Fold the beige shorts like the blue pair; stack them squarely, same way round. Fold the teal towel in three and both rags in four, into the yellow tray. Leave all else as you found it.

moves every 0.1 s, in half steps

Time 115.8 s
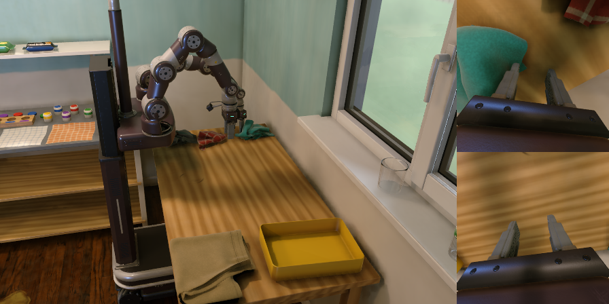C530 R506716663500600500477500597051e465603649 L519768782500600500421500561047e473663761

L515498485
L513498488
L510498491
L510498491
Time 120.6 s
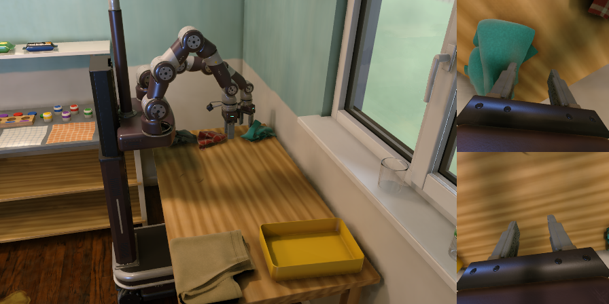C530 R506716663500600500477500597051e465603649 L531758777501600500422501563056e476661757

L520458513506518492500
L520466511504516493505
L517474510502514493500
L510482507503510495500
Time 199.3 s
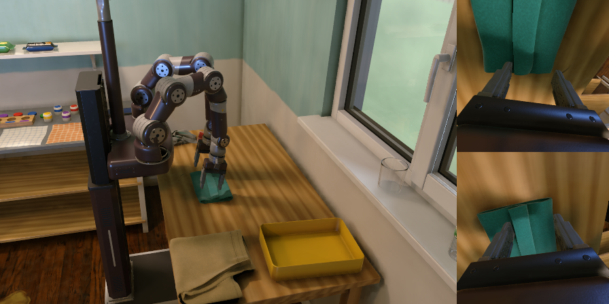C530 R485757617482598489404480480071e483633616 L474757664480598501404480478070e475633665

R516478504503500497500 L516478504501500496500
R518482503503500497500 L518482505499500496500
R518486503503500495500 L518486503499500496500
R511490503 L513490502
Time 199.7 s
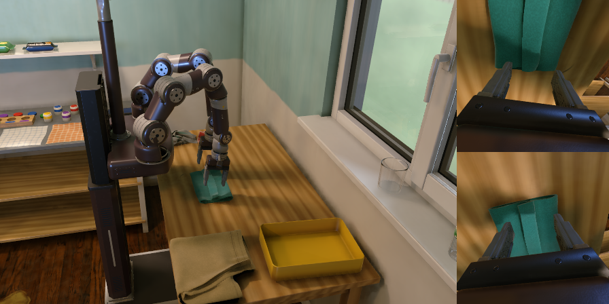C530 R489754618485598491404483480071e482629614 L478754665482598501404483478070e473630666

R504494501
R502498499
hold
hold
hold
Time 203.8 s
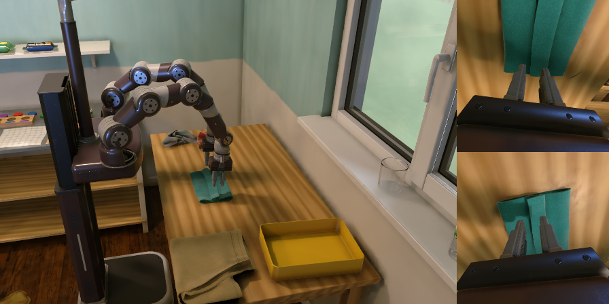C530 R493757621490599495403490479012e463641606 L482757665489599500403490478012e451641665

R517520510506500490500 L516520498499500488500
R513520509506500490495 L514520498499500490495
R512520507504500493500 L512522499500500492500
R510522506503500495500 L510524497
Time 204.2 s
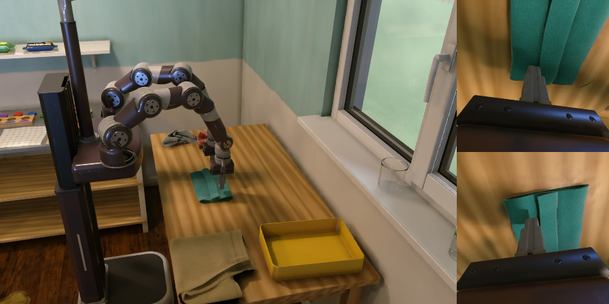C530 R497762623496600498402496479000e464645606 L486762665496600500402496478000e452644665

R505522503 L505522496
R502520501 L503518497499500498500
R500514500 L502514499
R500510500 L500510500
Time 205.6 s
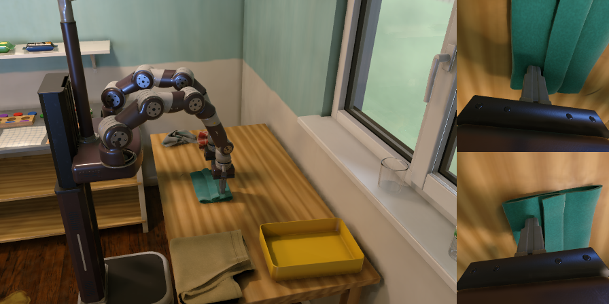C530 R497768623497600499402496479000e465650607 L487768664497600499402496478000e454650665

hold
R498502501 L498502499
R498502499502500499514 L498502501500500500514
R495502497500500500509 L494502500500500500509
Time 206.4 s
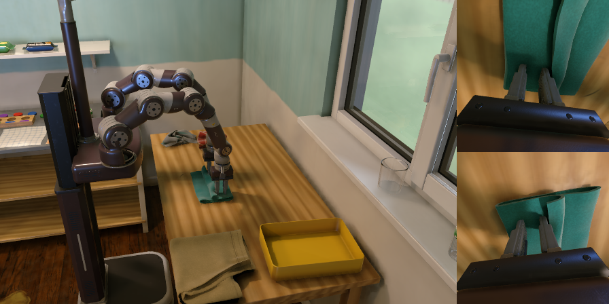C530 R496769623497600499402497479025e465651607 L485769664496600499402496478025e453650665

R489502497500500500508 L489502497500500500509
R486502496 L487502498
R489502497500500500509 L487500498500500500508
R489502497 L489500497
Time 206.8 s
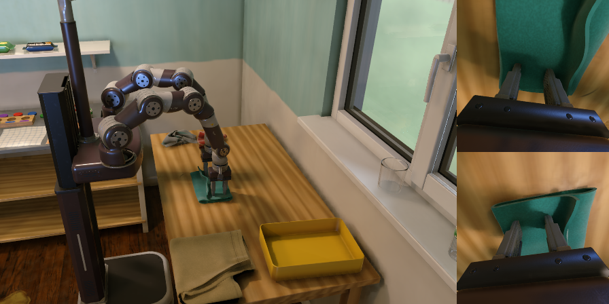C530 R493770622497600499402497479042e465650607 L483769663497600499402497478042e453649664

R489500497500500500509 L489500497500500500509
R487500498 L487500498
R489502497500500500508 L489502497500500500508
R489502497 L489502497
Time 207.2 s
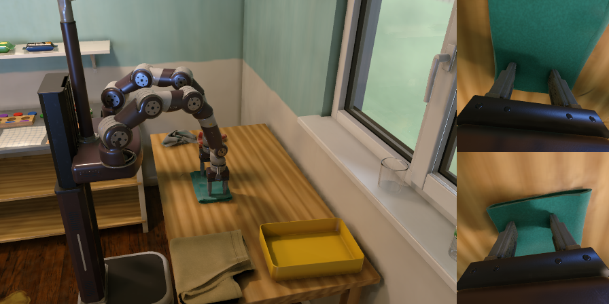C530 R491770622497600499402497479059e464650607 L481769663497600499402497478058e453649664

R489500497500500500509 L489500497500500500509
R488500495 L487500498
R488502495499500502509 L489500497500500500509
R489502497 L489502497
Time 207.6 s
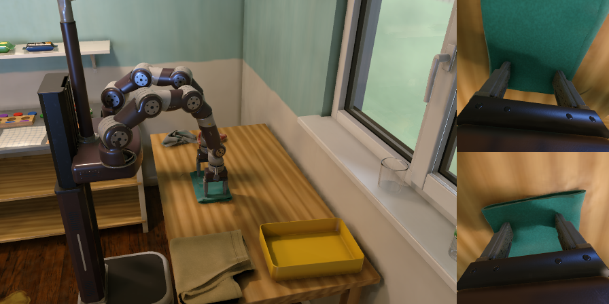C530 R489770621497600499402497479076e464649607 L479769662497600499402497478076e452648664

R489500497500500500508 L489502497501502502508
R486502496 L487500498
R489502497 L489500497
R491500498
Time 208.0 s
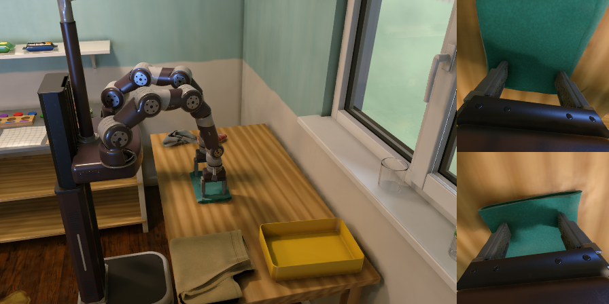C530 R488770621497600500402497479084e463648608 L477769662497600500402497479084e452647663

hold
hold
R498502499
R498500499
R498496499 L496496499
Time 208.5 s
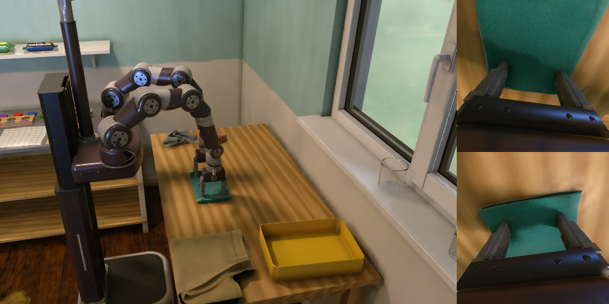C530 R487770621497600499402497479084e463648608 L477769662497600500402497479084e452647663

R498490499500500500497 L496490501499498498497
R499482498499500498500 L498486501
R499478498499500498494 L501482502499500498496
R500480494501500498497 L502482506499500498497
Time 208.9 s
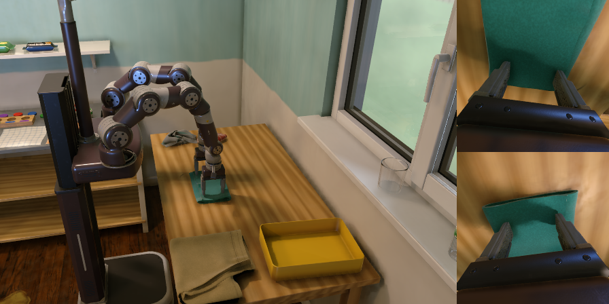C530 R487766620498600500402498479076e462645607 L477766662499600499402499478077e451645663

R506486490501500498493 L501486510499500498492
R507492481 L501490516499500498500
R512494476500500500493 L500494523499500498494
R509500481 L500500521
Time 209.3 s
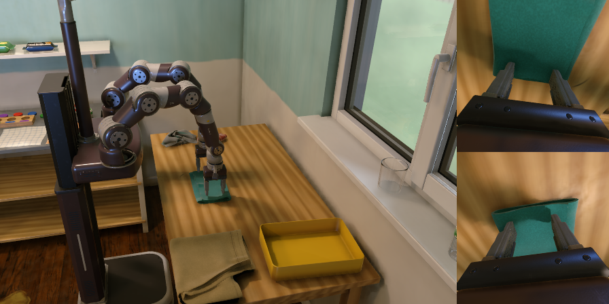C530 R489765617499600500402499478062e463643604 L477765666500600499402500478063e450643666

R503506489 L499506513502500499497
R500508494 L498510507
R499510496 L497510503
hold
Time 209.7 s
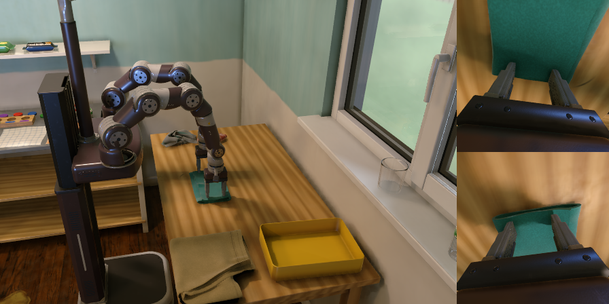C530 R490767615499600500402499478062e464645603 L477767668500600500402500478060e451644668

R498500499499500498503
hold
R498498501500500500497
hold
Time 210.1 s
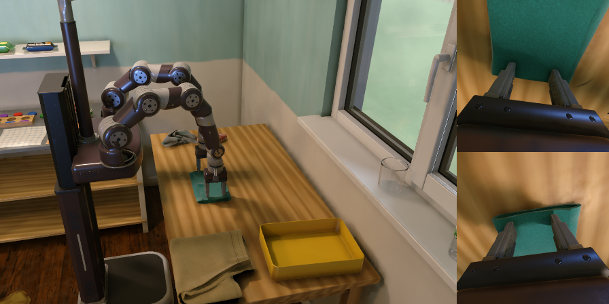C530 R490767615499600500402499479060e464645603 L477767668500600500402500478060e451645668

hold
hold
R498500499 L498500499
R498504499 L498502499
R500506500 L500504500
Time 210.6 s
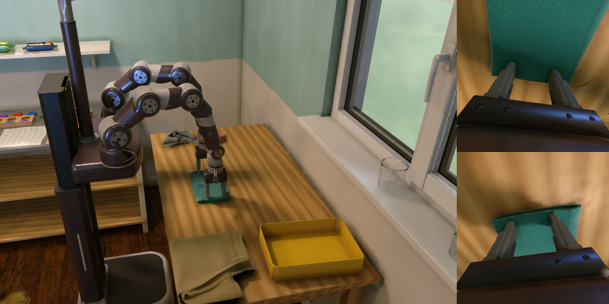C530 R490767615499600500402499479060e464645603 L477767668500600500402500478060e451645667

R500504500 L500506500
R498504501 L498504501
R498504499 L498504499
R498504499 L498504499
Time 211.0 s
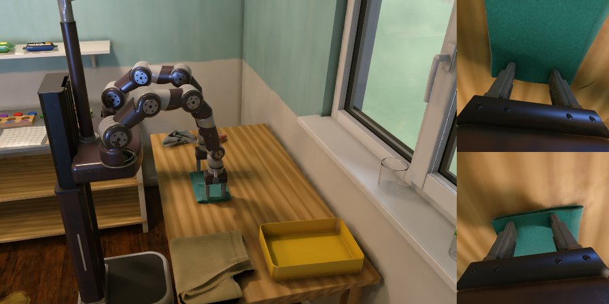C530 R490769615499600500402499479060e464647603 L477769668500600500402500478060e451646667

R498506499 L498504499
R498506501 L498506501
R498506501
R498506499500500500490 L498502499500500500490
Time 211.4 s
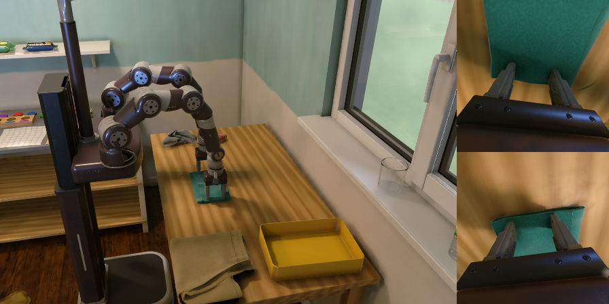C530 R490770615499600500402499479060e465648604 L477769668500600500402500478059e451647667

R498504499500500500490 L498502499500500500490
R498502501500500500490 L498504501
L498504501498500501503
R498504499
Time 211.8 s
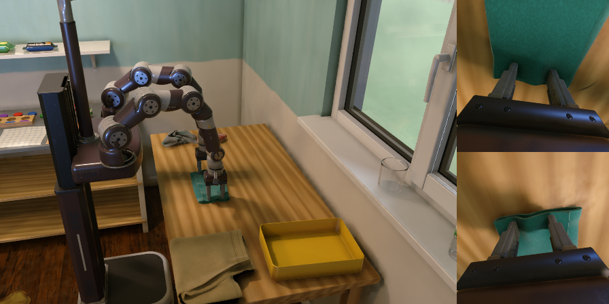C530 R490770615500600500402500479051e465648604 L477770668500600499402500478053e452647668

hold
R498504499500500500503 L498504499
hold
R498504499498500501492 L498504501501500502490
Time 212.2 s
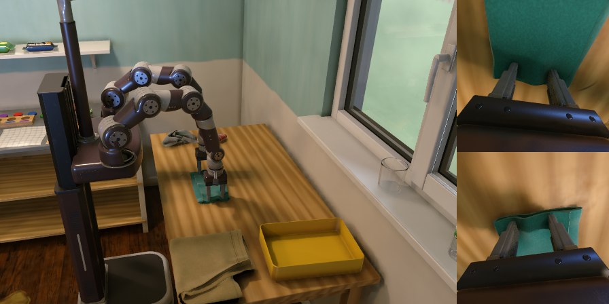C530 R490770615500600500402500479049e465648604 L477770668500600499402500478053e452647668

R498504499498500501490 L498504501501500502490
hold
R498504501500500500503 L498504499500500500503
R498504501500500500494 L498504499500500500495
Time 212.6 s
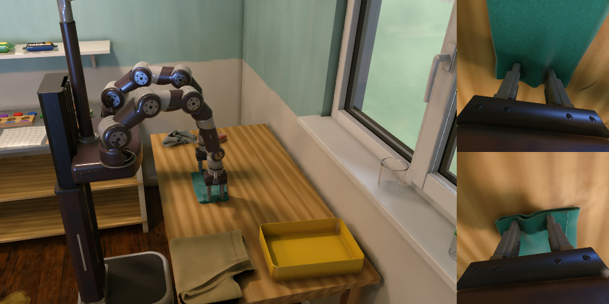C530 R490770615500600500402500478047e465648604 L477770668499600499402499478043e452648668

R498504499500500500490
L498504501500500500490
R498504499500500500503
R498506499500500500494
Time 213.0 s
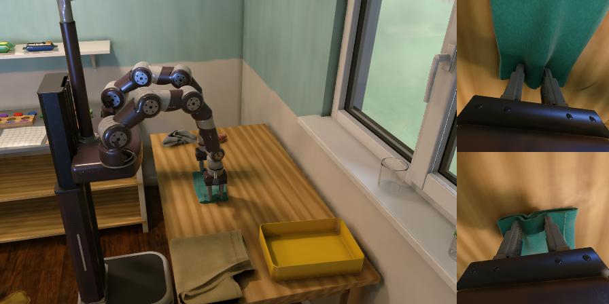C530 R490770615500600500402500478040e465648604 L477770668500600499402499478032e452647668

R498504499500500500490
R498504499
hold
R498504499500500500493 L498504501500500500493
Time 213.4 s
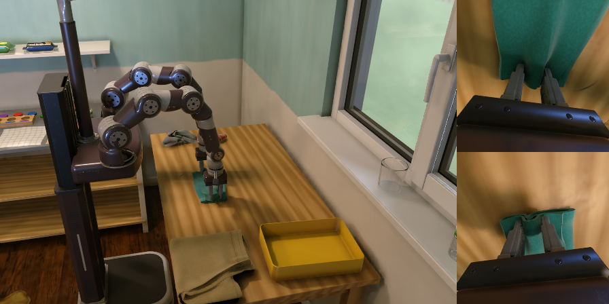C530 R490770615500600500402500478031e465648604 L477770668500600499402499478032e452647668

hold
hold
hold
R498506499498500501490 L496504499500500500490
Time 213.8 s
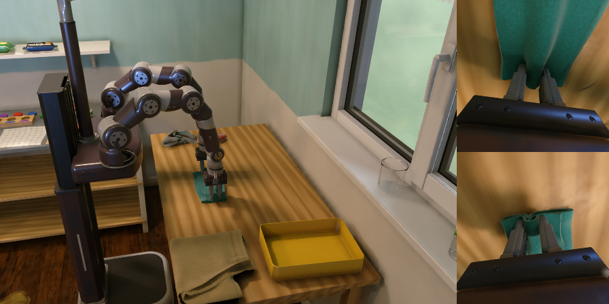C530 R490770615500600500402500478021e465648604 L477770668500600499402500478021e452647668

R498504499498500501490 L496504499500500500490
hold
R498506499501500502490
R498504499501500502490 L498504501501500502490
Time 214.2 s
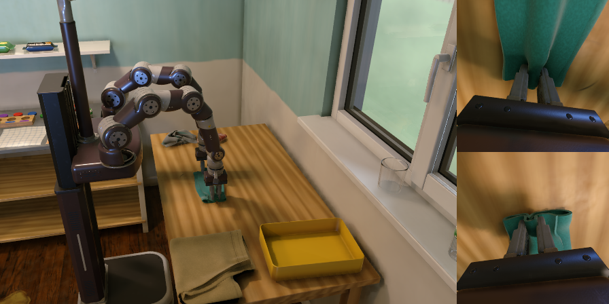C530 R490770615499600500402499478019e465648604 L477770668500600499402500478021e452647668

R498504499500500500500 L498504501501500502490
R498506501 L498504499500500500490
hold
R498504499 L498504501500500500491
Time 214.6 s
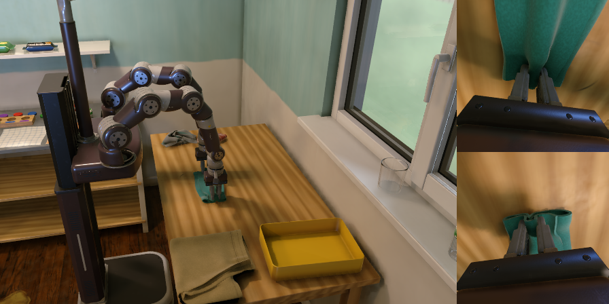C530 R490770615499600500402499478019e465648604 L477770668500600499402499478019e452647668

hold
hold
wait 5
R498500501 L500500500
R498494501 L500494500
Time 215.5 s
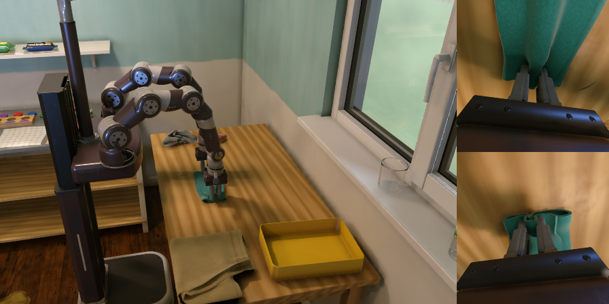C530 R490770615499600500402499478018e465648604 L477769668499600499402499478018e452647668

R498484499 L502484499502502499500
R498476499500502500500 L502476501
R500470500 L502468501501502498500
R500464500 L502464501
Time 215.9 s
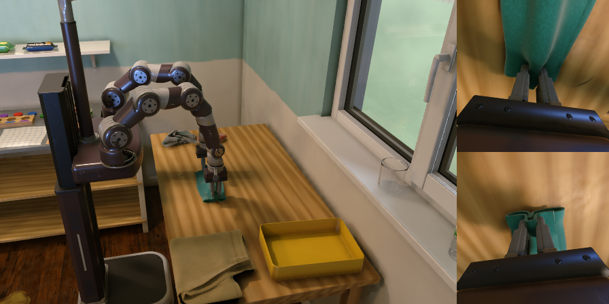C530 R490766615499600500402499479017e463644603 L478765668500600500402500479018e450643667

R498466499500502500490 L500468500500502500500
R498472499 L500472500
R500478500500502500492 L502478499502502499500
R500484500500500500492 L500486500
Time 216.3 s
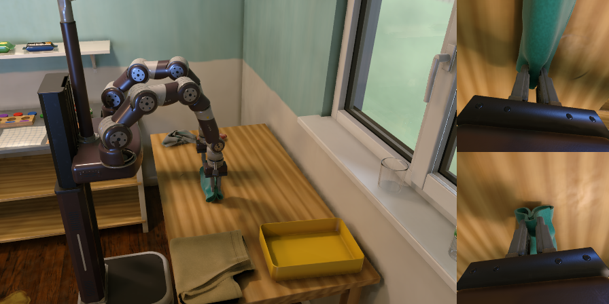C530 R490759615500600500402500480016e462638602 L478759668500600500402500480018e448638667

R500490500500500500492 L500492500
hold
hold
hold
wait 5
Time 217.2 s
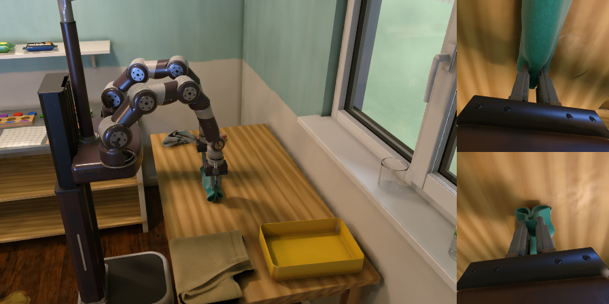C530 R490758615500600500402500480016e461638602 L478758668500600501402500480018e448637667

R498490501500502500500 L501490502500502500500
R498480501 L503478503
R501468502500504500500 L505468505500504500500
R501458502500508500500 L510458507500506500500
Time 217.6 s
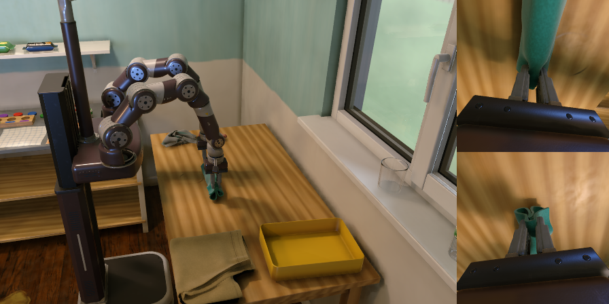C530 R491754615500600500402500482016e460634602 L479754668500600500402500482018e447635668

R501452504500508500500 L515454508500508500500
R500450506500508500500 L522452510500510500500
R501454510501514502500 L525454514502512501500
R501460512502516501500 L525458516506516500500
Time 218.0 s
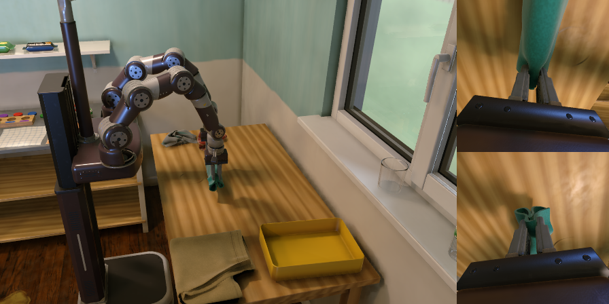C530 R491744617500600500401500490016e456627601 L484744671500600501401500489018e445629669

R501462512502518501500 L528462517508518500500
R502464514502518501500 L532464518510518499500
R501466518502520501500 L535466519510518499500
R500470521502520499500 L535468521510518499500
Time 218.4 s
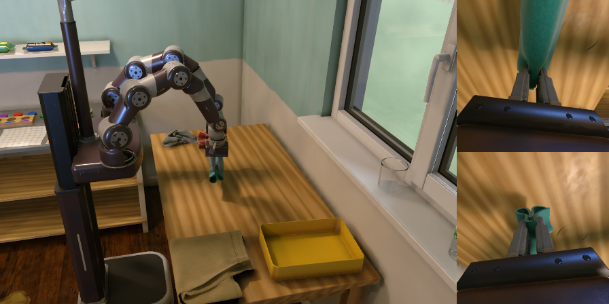C530 R492736620500600502400500503016e453623601 L491736675501600507400500503018e444627669

R499476519502516499500 L533476520510516499500
R499482517502514501500 L530482517508514500500
R498486513502512501500 L524486512506512500500
R498490509500508500500 L517490510506508498500
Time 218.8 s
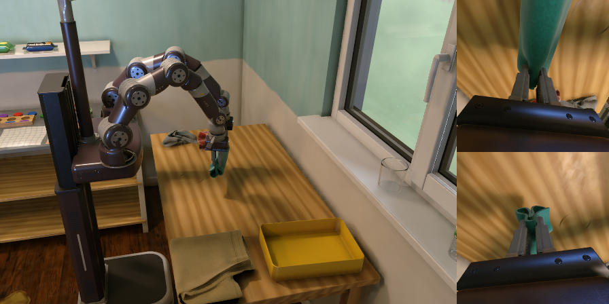C530 R492732624500600504401500514016e452621601 L498732678501599512401499514018e446628669

R499494504500504500500 L508496506504504499500
R498498501
hold
hold
